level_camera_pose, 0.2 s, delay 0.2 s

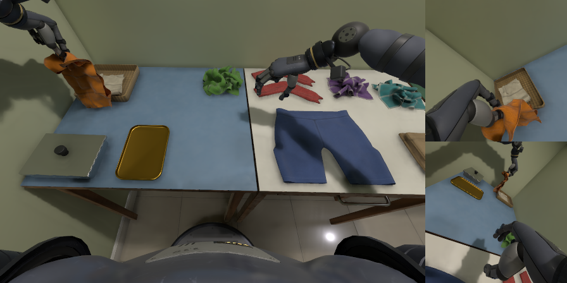R 191 392 439, -13 99 4, -96 -14 26, 60, tips 15 9 124, 24 84 125, 7 84 126, -10 40 66, -21 39 59. L -452 305 510, 1 100 -3, 22 -4 -98, 0, tips 13 -35 125, 21 -48 125, 8 -50 126, -10 -43 56, -22 -42 51. Base. Head 0 57. Camera 514, 0 84 54, 100 0 0
R548598360487599504404486526060t500500500i500500500m500500500r500500500l500500500 L387576378501600497522496402000t500500500i500500500m500500500r500500500l500500500 B500500500 E500500

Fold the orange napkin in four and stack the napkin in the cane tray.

Rl501500499 L387578389498599512522512403000t504472489i499513495m496512493
